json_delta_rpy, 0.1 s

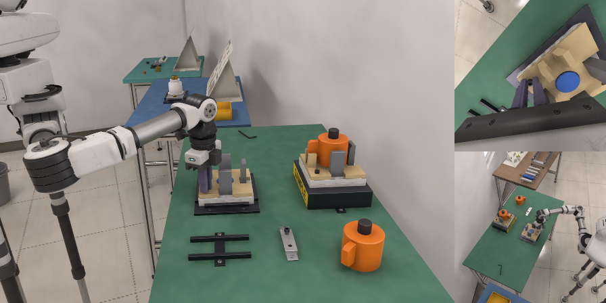R 695 -46 56, 0 1 -100, 37 93 0, 12. Base. Camera 865 -930 559, -11 91 -41, 99 10 -4

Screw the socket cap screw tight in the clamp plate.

{"arm": {"rotation": {"roll": 0.0, "pitch": 0.0, "yaw": -12.6}, "grip": 0.00}}
